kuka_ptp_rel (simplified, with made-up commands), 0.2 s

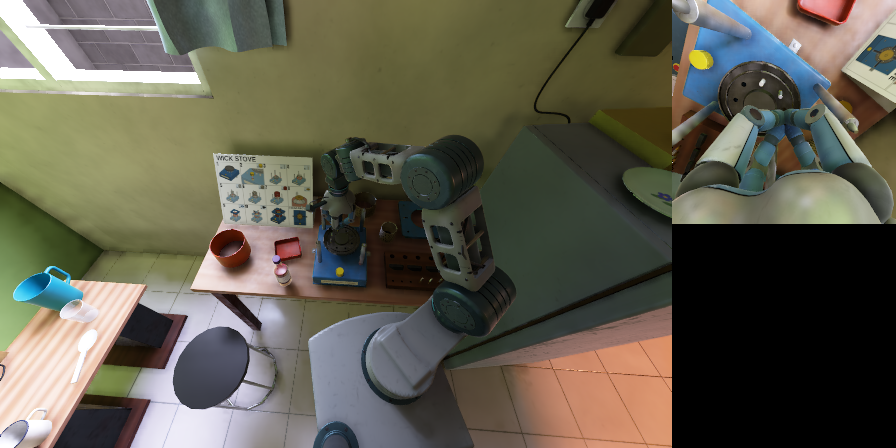R joints 66 -95 30 93 0 56 53, 497 47 134, 0 0 -100, 91 -42 0, 0, tips 0 -7 157, 9 0 157, 0 11 157, -9 0 157. Torso joints 483. Base. Head -11 52. Camera 13 149 770, 60 -12 -79, -19 -98 0

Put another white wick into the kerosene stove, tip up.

PTP_REL {A1 -0.09, A2 0.08, A3 1.32, A4 0.50, A5 -0.01, A6 -1.81, A7 0.02}
SET_middle({middle_x 1.0, middle_y -1.1, middle_z -0.2})
